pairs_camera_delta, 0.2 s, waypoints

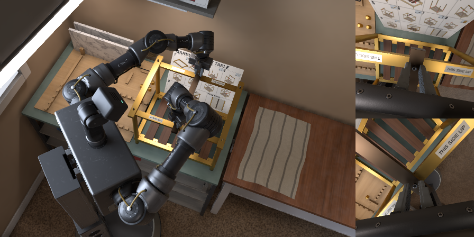R -3 23 1670, -5 49 87, 53 75 -39, 19. L 108 -236 1824, -5 49 87, 92 37 -15, 19. Base. Camera 1849, 5 -49 -87

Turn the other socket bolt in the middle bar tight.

R: position x=+0 y=+0 z=+0 rotation rx=+1.5 ry=-13.9 rz=-24.8 | L: position x=+0 y=+0 z=+0 rotation rx=+2.0 ry=-14.3 rz=-25.2 | base forward=+0 left=+0 turn_left=+0.0
